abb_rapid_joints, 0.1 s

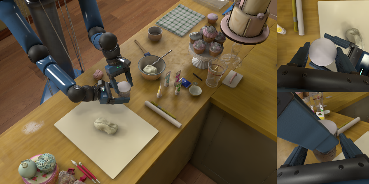R joints -13 52 43 69 -67 104, 742 129 1011, 22 93 -30, 97 -23 0, 81. L joints -10 49 82 -7 -103 -169, 741 128 1054, 48 4 -88, 8 -100 0, 64. Torso joints 616. Camera 1437 -197 1995, -53 31 -79, 49 87 1
T_ROB_R: MoveAbsJ [-12.7,51.8,43.5,68.8,-67.1,103.8], vmax, fine, tool0;
T_ROB_R: g_MoveTo 81.0;
T_ROB_L: MoveAbsJ [-9.9,49.0,81.8,-7.4,-102.7,-168.7], vmax, fine, tool0;
T_ROB_L: g_MoveTo 63.9;
Set_torso [616.5];

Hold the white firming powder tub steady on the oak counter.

T_ROB_R: MoveAbsJ [-12.7,51.6,43.9,68.7,-67.2,104.0], vmax, fine, tool0;
T_ROB_L: MoveAbsJ [-9.9,49.0,81.9,-7.4,-102.8,-168.7], vmax, fine, tool0;
T_ROB_L: g_MoveTo 53.9;
